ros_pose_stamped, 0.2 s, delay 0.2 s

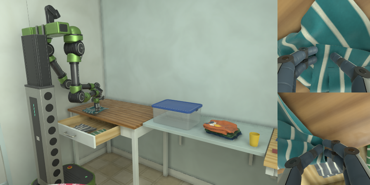R 422 -25 825, 8 7 -99, -34 -94 -10, 0, tips 0 -9 146, 12 6 147, -12 6 148. L 549 118 802, 3 1 -100, -65 -76 -3, 26, tips 0 22 146, 12 -21 146, -12 -21 147. Base. Camera -866 -1597 1400, 77 61 -20, 62 -79 -2
right_pose: {position: {x: 0.4221, y: -0.0249, z: 0.8248}, orientation: {x: -0.983, y: 0.173, z: -0.032, w: 0.044}}
right_gripper: {position: 0.0000}
right_thumb: {thumb_x: 0.0000, thumb_y: -0.0091, thumb_z: 0.1461}
right_index: {index_x: 0.0115, index_y: 0.0061, index_z: 0.1472}
right_middle: {middle_x: -0.0115, middle_y: 0.0058, middle_z: 0.1476}
left_pose: {position: {x: 0.5487, y: 0.1178, z: 0.8023}, orientation: {x: -0.938, y: 0.345, z: -0.010, w: 0.011}}
left_gripper: {position: 0.0262}
left_thumb: {thumb_x: 0.0000, thumb_y: 0.0223, thumb_z: 0.1457}
left_index: {index_x: 0.0115, index_y: -0.0209, index_z: 0.1464}
left_middle: {middle_x: -0.0115, middle_y: -0.0210, middle_z: 0.1466}
base: {forward: 0.0000, left: 0.0000, turn_left: 0.000}

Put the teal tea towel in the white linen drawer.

right_thumb: {thumb_x: 0.0000, thumb_y: 0.0197, thumb_z: 0.1285}
right_index: {index_x: 0.0115, index_y: -0.0165, index_z: 0.1347}
right_middle: {middle_x: -0.0115, middle_y: -0.0174, middle_z: 0.1347}
left_pose: {position: {x: 0.5486, y: 0.1177, z: 0.7956}, orientation: {x: -0.938, y: 0.345, z: -0.010, w: 0.011}}
left_gripper: {position: 0.0264}
left_thumb: {thumb_x: 0.0000, thumb_y: 0.0224, thumb_z: 0.1457}
left_index: {index_x: 0.0115, index_y: -0.0215, index_z: 0.1463}
left_middle: {middle_x: -0.0115, middle_y: -0.0212, middle_z: 0.1465}
base: {forward: -0.0001, left: 0.0000, turn_left: 0.000}
